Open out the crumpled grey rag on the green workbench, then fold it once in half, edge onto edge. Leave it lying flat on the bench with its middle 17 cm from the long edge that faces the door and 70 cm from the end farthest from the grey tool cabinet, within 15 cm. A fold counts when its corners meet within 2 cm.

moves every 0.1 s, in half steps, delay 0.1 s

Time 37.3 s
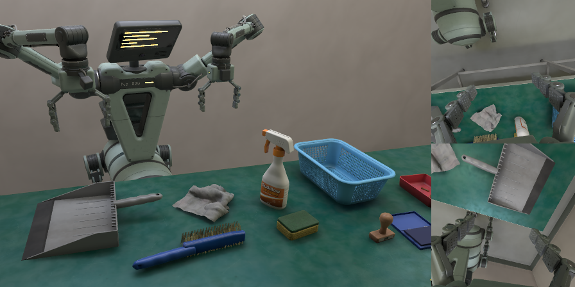C524 R413597481500600500408500461116e345549529 L508606560500600500592500539116e539542640

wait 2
L503498500500498500500
L510496502498496501500
L514492504496492501500
L518490506496490501500
L522488507496488501500e501502526
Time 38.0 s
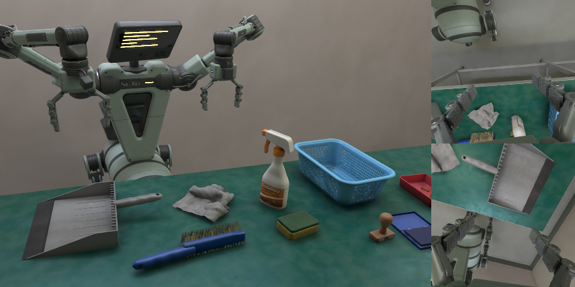C524 R413597481500600500408500461116e345549529 L511605561499600498590502544116e540544643

L529486509494484502500e499502533
L533484511493482504500e503508537
L536482514494480505500e506514537
L537482516492478506500e507518542
L540482519491476508500e505522546
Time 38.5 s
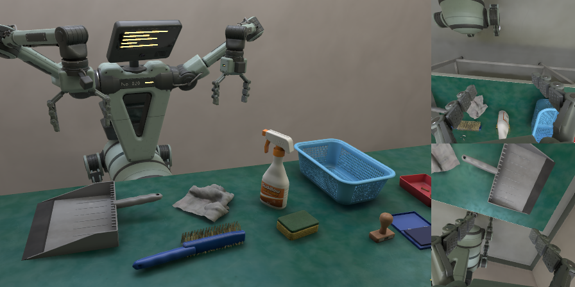C524 R413597481500600500408500461116e345549529 L520600565496599490580509559116e542547653

L542484519491474508500e506526547
L544486521491474511500e506530547
L542486522489474512500e507536549
L539490524490474513500e510542546
L538494523490474516500e511546543
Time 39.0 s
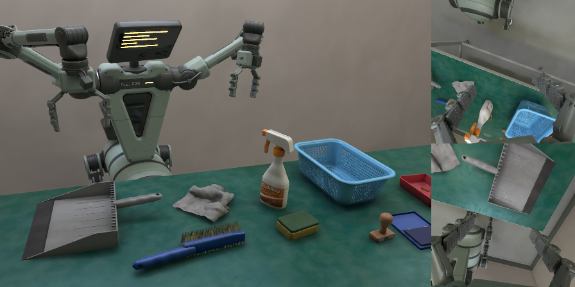C524 R413597481500600500408500461116e345549529 L532596571488597478561525576116e544557667

L538496520489474518500e510550539
L534500518490476519500e510556533
L527504514491478521500e514562525
L523508509491478523500e514564520
L518510503492482525500e515564511
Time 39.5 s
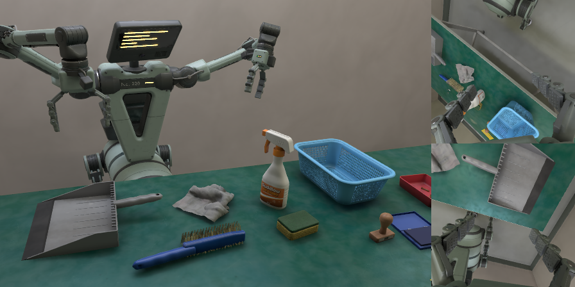C524 R413597481500600500408500461116e345549529 L540597575475590464535543583116e548574676

L512512495494486526500e516564500
L504514486494488526500e516564491
L494512481495490525500e519562479
L489510475497494524500e521560466
L483510467498498523500e517562459
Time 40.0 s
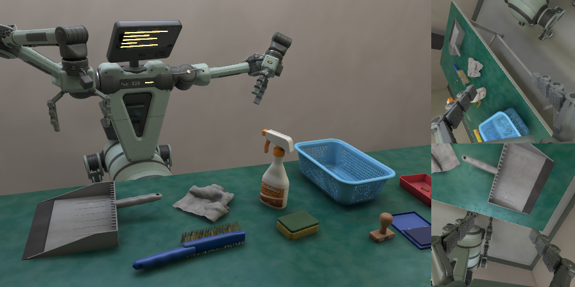C524 R413597481500600500408500461116e345549529 L541599572460580456515554583116e551589674

Re500500500 L473506460500500521500e518554448
L465500453501502520500e519544442
L457496447503506519500e518534429
L453496445505508515500e515524425
L449496443505510509500e512510424
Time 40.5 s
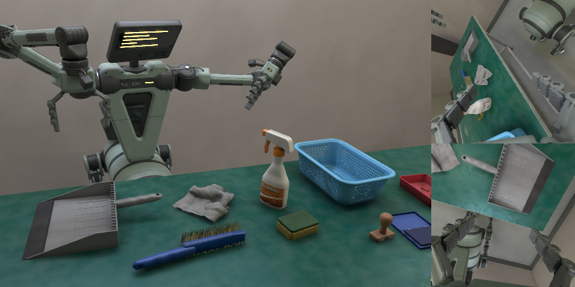C524 R413597481500600500408500461116e345549529 L532600559444572458507554584116e557602658

L444500440508512506500e509498424
L441506437510512502500e505490417
L438512437512514498500e501482418
L438516443510514494500e497472419
L442520447511514488500e495466426
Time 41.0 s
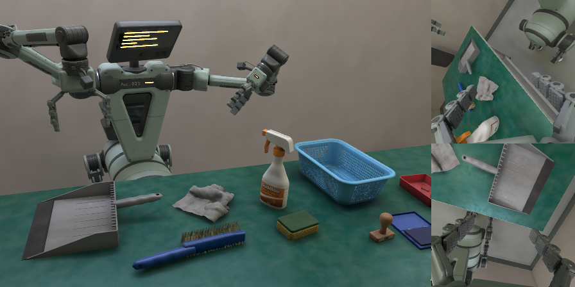C524 R413597481500600500408500461116e345549529 L514602541438575475518545588116e558600630

Re500498500 L447522450511512485500e489458431
L451522455511510482500e484450435
L459522461512508480500e481446440
L467520465510506478500e479446447
L474518470509504477500e477444454
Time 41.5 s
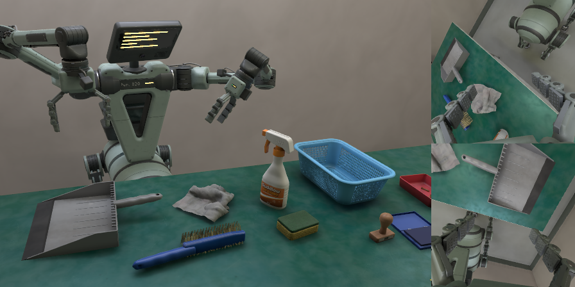C524 R413596481500600500408500461116e345549530 L502608529451587490534529590116e554586611

L481516474508502475500e475444461
L488512476508502475500e473444468
L496510480505500475500e472444474
L503506482505498475500e472446476
L508504485503498476500e472450479
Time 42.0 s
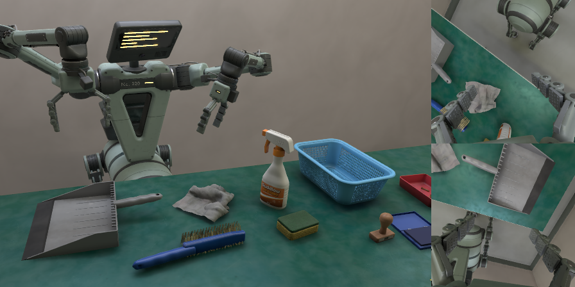C524 R413597481500600500408500461116e345549529 L499612523471596497540515591116e547573603

L510502487503498479500e471452485
L514500488503498479500e474458488
L515496490502496480500e475462490
L515494493501496483500e479466494
L513494494501496486500e480472496
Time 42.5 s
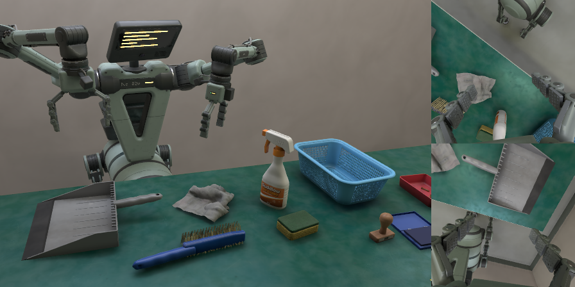C524 R413597481500600500408500461116e345549529 L503611520492600500539503592116e539559599

L512496495500498487500e485476497
L510496497499498490500e487482498
L509496498500498494500e492486499
L504500499500500497500
L502500499500500497500
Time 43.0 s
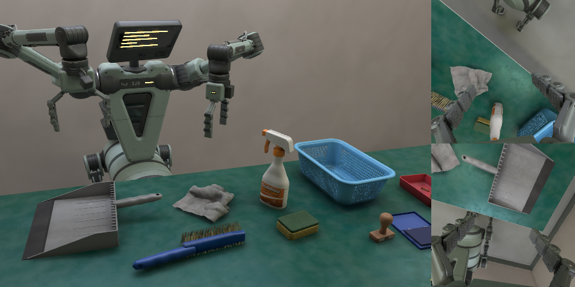C524 R413597481500600500408500461116e345549529 L505610519499600500537500593116e536555598

hold
hold
R513506502496502498496 L500502497500498503496
R531514505492502497479 L499508493500498503479
R555522509486504496500 L501514486501496504500
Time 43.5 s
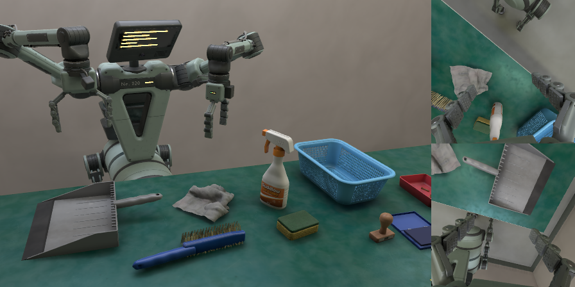C524 R416598481501600497408500462114e345549529 L505611518499600500536500593116e536555597

R573532512482506494465 L500520482502494506463
R583536514478506493500 L500522479501492507500
R587538513478506493471e538486499 L501522476501490507461
R588538514477506491500e548482501 L502522477502490509500
R588538514477508491474 L502524477502492509474
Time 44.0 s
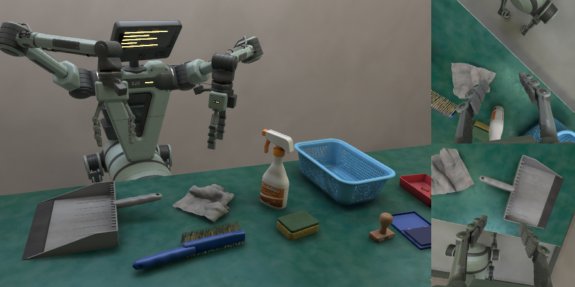C524 R439608485506597477406498467063e355546528 L506617512492600502529501596062e535559592

R587540513477508491500 L500526479501492507500
R586544508477506491482 L499526477502492506482
R581550502478506493500 L502530477502492506500
R578556496478506493489e577498498 L500532479501492507489
R576556496479506491500e579502501 L502532480501492507500
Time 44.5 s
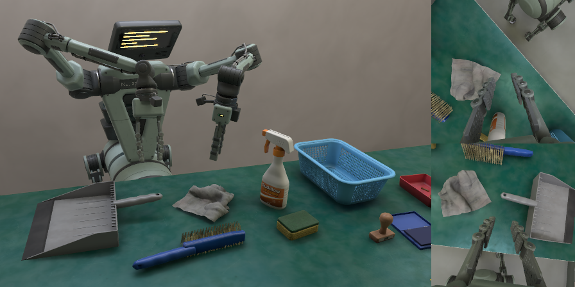C524 R462621487510589456403498474033e375544527 L506625506485599503521500598033e534565587

R566552497481504493495e575508502 L500530482500494506495
R549540495485504495500e557510502 L498524486501496504500
R533526496490502495500e538508502 L501514492500496503500
R516512497 L500506497
R504502499499500498500
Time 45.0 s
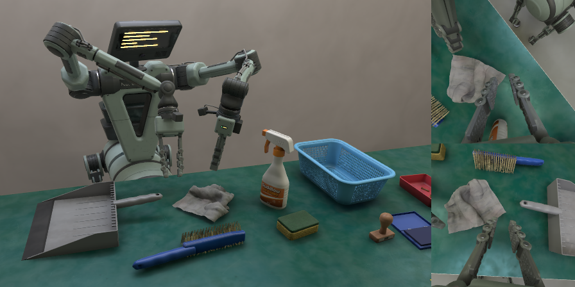C524 R474631486513583446403500477028e389546528 L506630503481598503517501599028e533569585

hold
R500500500
R499502498 L500502500
R500510487 L497510500500500497500
R502522472 L494524500500500494500
R505536459 L492540499499500493500e498504494
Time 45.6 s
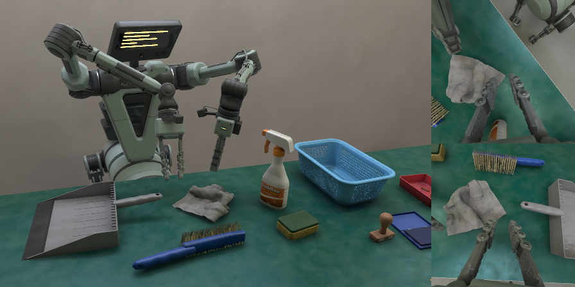C524 R474633483513583446403500477028e389548527 L505633503483599503517500599028e533569584

R507544452e509544474 L493550501499500493500e499504496
R506544458e505552469 L494548502498500494500
R504540468e503544476 L496542501499500496500
R505532478 L497532500
R503526485 L500526500
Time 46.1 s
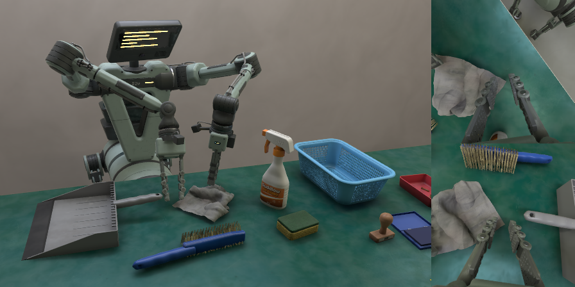C524 R476644473513583446403500477028e392559520 L504645503488599502517500599028e533572583

R502518490 L500520500
R502512496500500500494 L502512499500500500494
R503508497 L500510497
R506508498500500500488 L499508496501500502488
R507508499 L499508496
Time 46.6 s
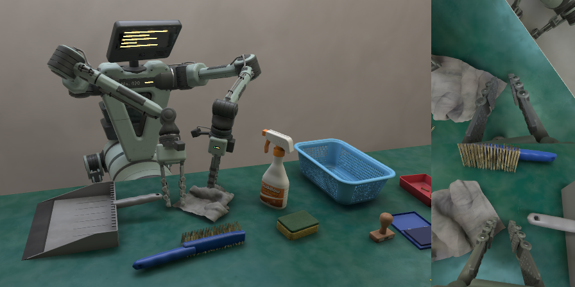C524 R477647472513583446403501477028e393561520 L503647502488599501517501599018e533573582

R507508499501500502472 L500508494503500500482
R507508499 L499508493
R506506500 L499508493
R504504502498502501500 L498504494
R506506500 L499504493
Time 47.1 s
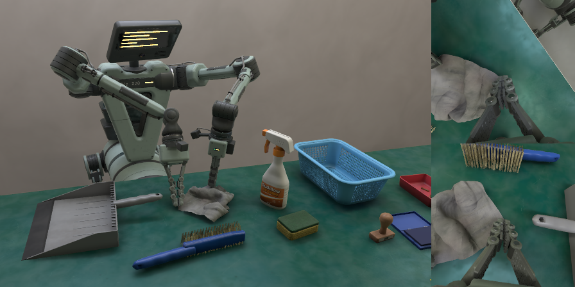C524 R479647472513583445403500477001e395562520 L503647500488599502517500599000e532574580

R504504502
hold
hold
L499494498
L500484500500500500513
L500472503
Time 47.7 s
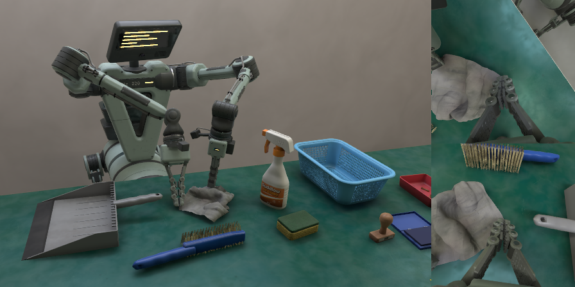C524 R479647472512583445403500478001e395562520 L503646500488599502517500599000e531574580

L501468504500500500528
L501474502
L500482497500500500526
L499488498
L499494498
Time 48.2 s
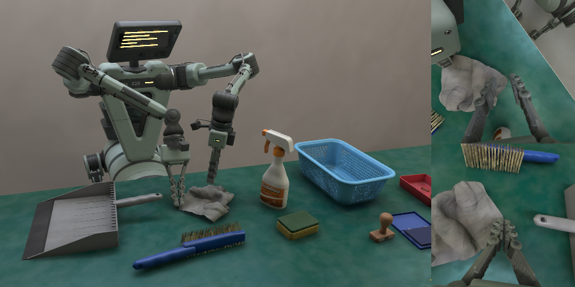C524 R479647472512583445403500478001e395562520 L503640500488599502517500599032e531571581

L502498499
hold
hold
L504510502499504496500e498494501
L508518503499506493500e500494503
L510526505498506491500e503500503
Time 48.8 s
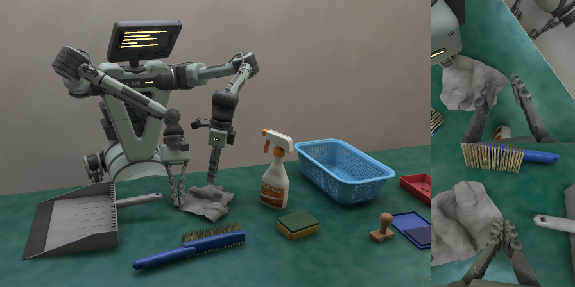C524 R479647472512583445403500478001e395562520 L504640500489599502518500598032e531570581

L510532505498506491500e504506502
L508532503e503508500
L503524500499502498496
L500514497
L499510498501500502490
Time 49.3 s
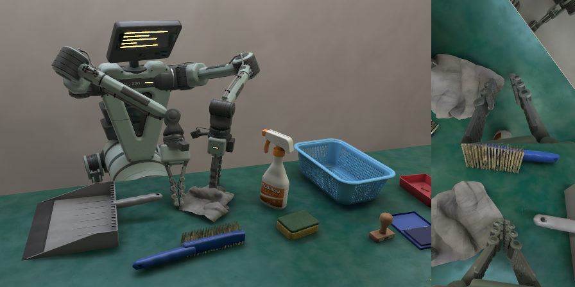C524 R479647472513583445403500478001e395562520 L505647501495600500522501598031e532571581

L499510496
L499510496503500500484
L498510494
L499508496502500499483
L498508494
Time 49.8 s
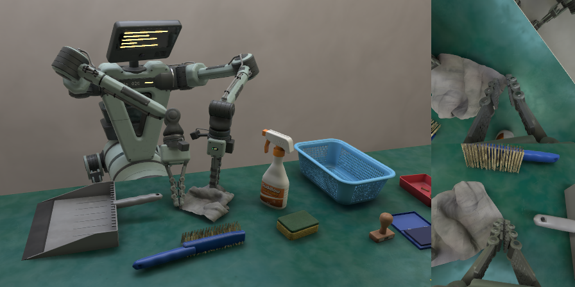C524 R479647472513583445403500478001e395562520 L505647500495600500522501598016e531572580

L499508493
L499506493
hold
L499506496
hold
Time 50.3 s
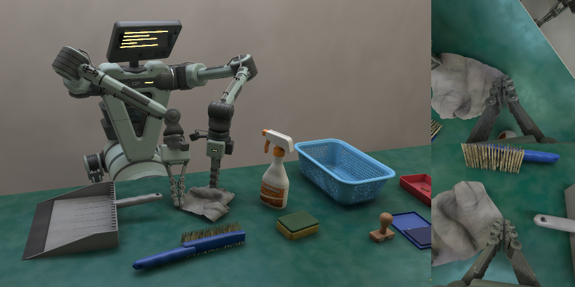C524 R479647472513583445403500478001e395562520 L505648498495600501522500598000e529573579

hold
L500498497
L500490497
L503476500
L504466502
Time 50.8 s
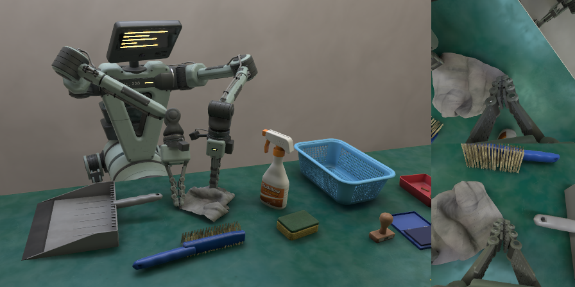C524 R479647472513583445403500478001e395562520 L505645498495600501522500598000e529572579

L504470502
L501482502
L500492500
hold
hold
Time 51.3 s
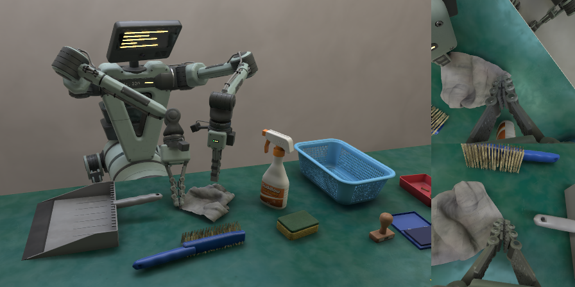C524 R479647472513583445403500478001e395562520 L505640498495600501522500598000e530570580

R500500500
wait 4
L501502502500500500513
L502502506500502500500
L503504510500504500500
L503506513500506500524
L503508513500508500500
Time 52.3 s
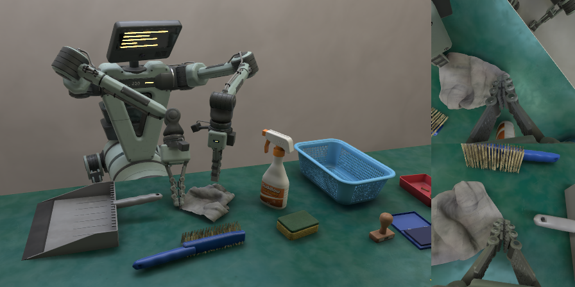C524 R479647472513583445403500477001e395562520 L506641500495600501524500597004e531570581

L505510512500506500518
L503516510501504502500
L501522507
L500524503500502500500
L501522502
